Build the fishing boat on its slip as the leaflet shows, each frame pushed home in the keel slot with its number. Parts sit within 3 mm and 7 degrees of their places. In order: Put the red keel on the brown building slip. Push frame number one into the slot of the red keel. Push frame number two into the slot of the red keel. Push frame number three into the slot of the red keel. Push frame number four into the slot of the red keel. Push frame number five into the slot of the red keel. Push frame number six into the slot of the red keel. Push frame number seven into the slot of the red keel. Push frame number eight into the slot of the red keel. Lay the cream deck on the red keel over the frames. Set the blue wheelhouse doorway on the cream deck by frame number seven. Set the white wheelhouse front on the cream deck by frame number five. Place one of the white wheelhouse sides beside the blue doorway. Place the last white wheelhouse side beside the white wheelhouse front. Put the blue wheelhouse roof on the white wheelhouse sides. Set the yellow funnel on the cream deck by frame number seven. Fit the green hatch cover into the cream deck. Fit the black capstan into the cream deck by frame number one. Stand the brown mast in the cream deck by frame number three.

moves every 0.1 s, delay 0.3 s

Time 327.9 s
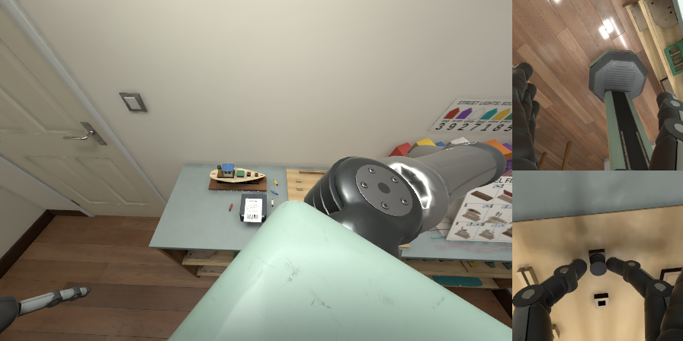C548 R652682354500600494494494400018t500480645i523598633m500516646r477601631e611566311 L390616248500600500564500577126t500576645i523426647m500426647r477426647e377518179 E449549

Rt500504500m500495500
Rt500502499m500496498
Rt500506497i500502498m500489494r500499501
Rt500511495i500499501m500482491r500496503
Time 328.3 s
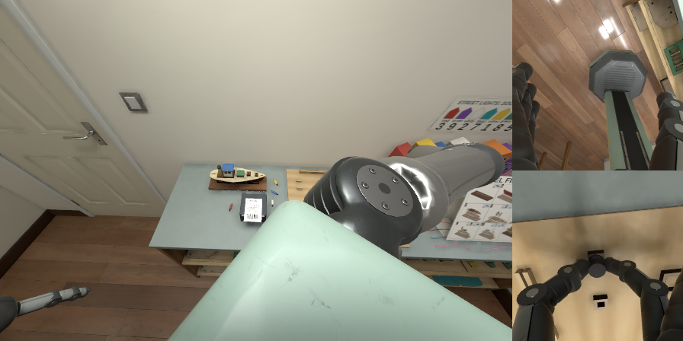C548 R652682354500600494494494400011t500483645i523598633m500513647r477601631e611567312 L390615248500600500564500577126t500576645i523426647m500426647r477426647e377518179 E449549

R500498499i500496503m500482491r500493506
R500494499t500511496i500495503m500482492r500493505
R500490499i500495504r500494505
R500485499t500510496i500493504m500483492r500493505
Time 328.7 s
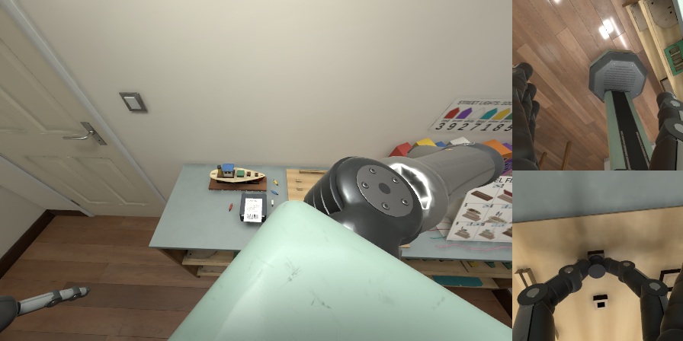C548 R652682354500600494494494400008t500485644i523596635m500511646r477598633e611567312 L390615248500600500564500577126t500576645i523426647m500426647r477426647e377518179 E449549

R497482499t500506498i500493504m500489496r500493504
R489482500t500504499i500495503m500493498r500496503
R481483502i500495503r500498501
R473483505i500495502m500492497r500498501
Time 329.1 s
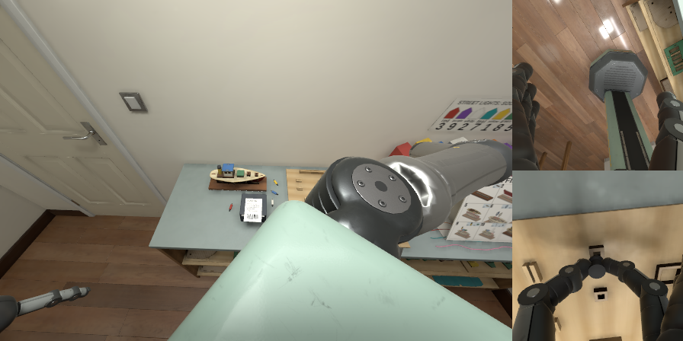C548 R652678354500600494494494400008t500485644i523590639m500511646r477591638e612564310 L390615248500600500564500577126t500576645i523426647m500426647r477426647e377518179 E449549

R466483506i500497501r500502499
R460485508i500498501
R457486509e502494494
R453487511e501497498
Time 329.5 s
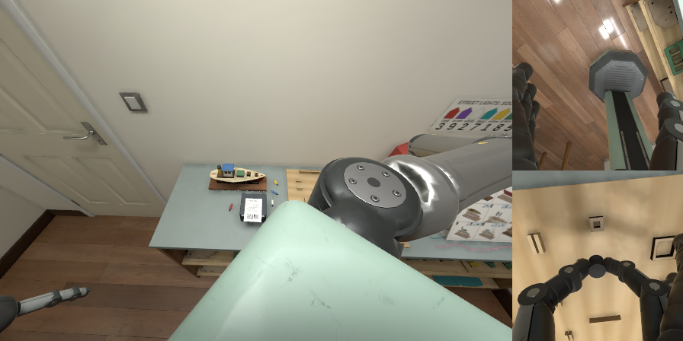C548 R644671356501600494494494400009t500484644i523583643m500512646r477585642e614557306 L390616248500600500564500577126t500576645i523426647m500426647r477426647e377518179 E449549

R451488510e500499501
R449488510e499500505
R449489511e498501511
R448491511499499501500e495502516
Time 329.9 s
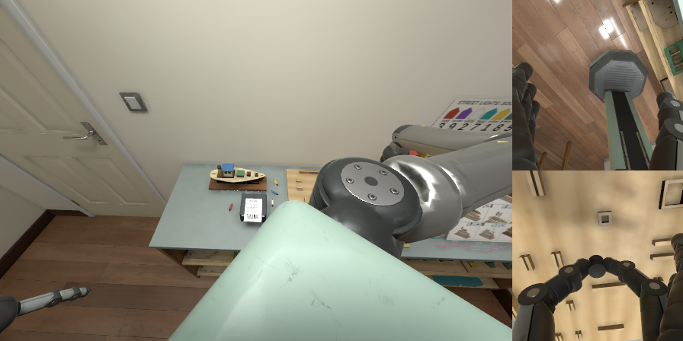C548 R626665360501600494494494400009t500484644i523581644m500512646r477588641e615553303 L390616248500600500564500577126t500576645i523426647m500426647r477426647e377518180 E449549

R449491512e493496522
R448491512500500500500e491493525
R448492511e490499525
R448493511
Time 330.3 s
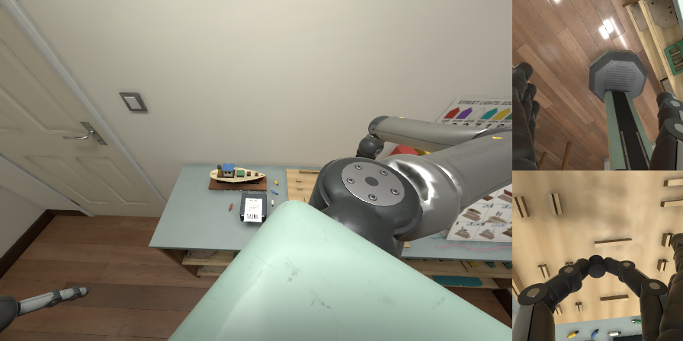C548 R603661366500600494494494400009t500484644i523581644m500512646r477588640e614553306 L390615248500600500564500577126t500576645i523426647m500426647r477426647e377518179 E449549

R447494511500499501500
R448494511
R448494511e480505533
R448495511e477506533
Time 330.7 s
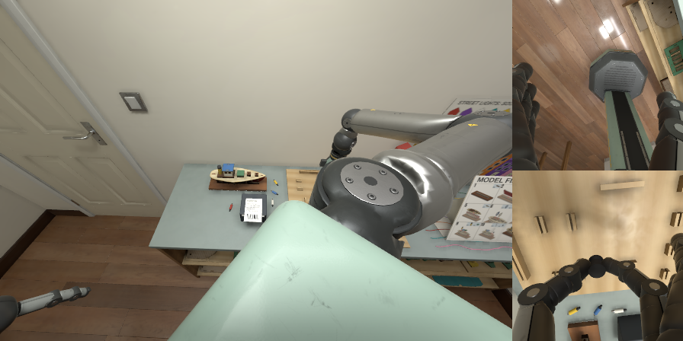C548 R580658371501600494494494400009t500484644i523581644m500512646r477588640e610552317 L390616248500600500564500577126t500576645i523426647m500426647r477426647e377518179 E449549

R448496511e474504534
R447496511e470501536
R448497511e467501534
R447498511
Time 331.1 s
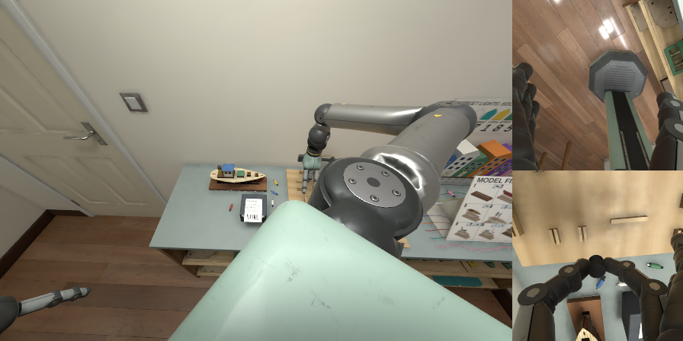C548 R554656377500600494495494400009t500484644i523581644m500512646r477588640e602554330 L390616248500600500564500577126t500576645i523426647m500426647r477426647e377518179 E449549

R448498511
R449500510
R451501510
R454502510
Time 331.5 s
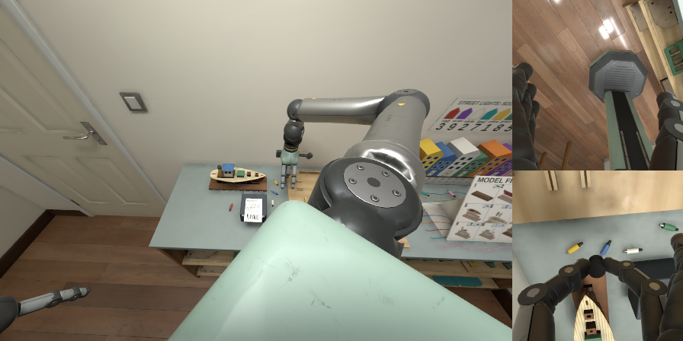C548 R531655382500600494495494400009t500484644i523581644m500512646r477588640e588554345 L390616248500600500564500577126t500576645i523426647m500426647r477426647e377518179 E449549

R459503508e460498519 Le500500502
R466503506
R472503506
R482504503
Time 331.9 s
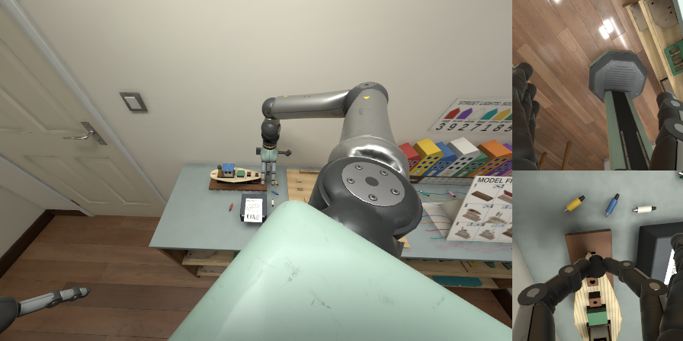C548 R511657387500600493495493400009t500484644i523581644m500512646r477588640e571555356 L390616248500600500564500577126t500576645i523426647m500426647r477426647e378518179 E449549

R490502501
R496501499
hold
hold
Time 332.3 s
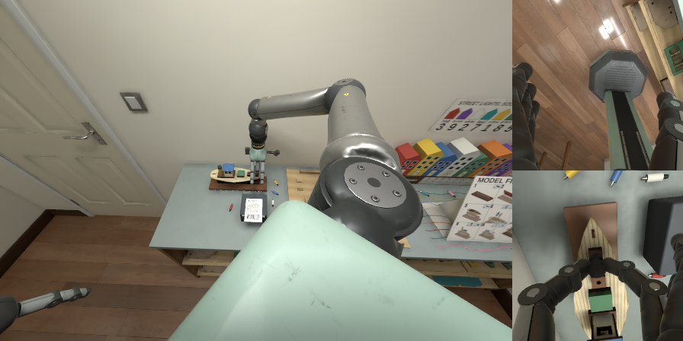C548 R500659389500600494495494400009t500484644i523581644m500512646r477588640e559554361 L391616247500600500564500577126t500576645i523426647m500426647r477426647e378517179 E449549

hold
R501501499500499500500
R501503499
R501504498
R501503498
